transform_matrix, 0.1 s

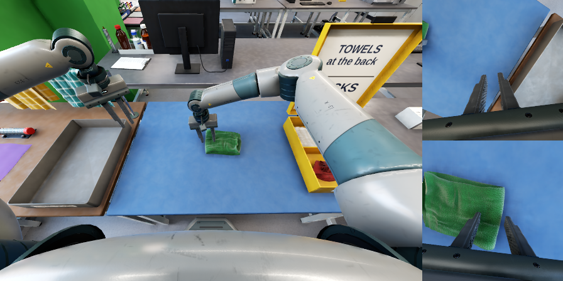R 576 18 36, 0 -14 -99, 0 99 -14, 54. L 508 334 246, 0 0 -100, -61 79 0, 24. Base. Head 0 54. Camera 129 2 655, 58 0 -82, 0 -100 0
right matrix: -1.000 0.001 0.002 0.576 0.000 0.990 -0.141 0.018 -0.002 -0.141 -0.990 0.036; gripper: 0.054
left matrix: -0.792 -0.611 0.002 0.508 -0.611 0.792 0.001 0.334 -0.002 -0.001 -1.000 0.246; gripper: 0.024
base: 0.000 0.000 0.000
head: 0.000 0.949

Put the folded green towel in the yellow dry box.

right matrix: -1.000 0.000 0.002 0.576 0.000 0.990 -0.142 0.017 -0.002 -0.142 -0.990 0.032
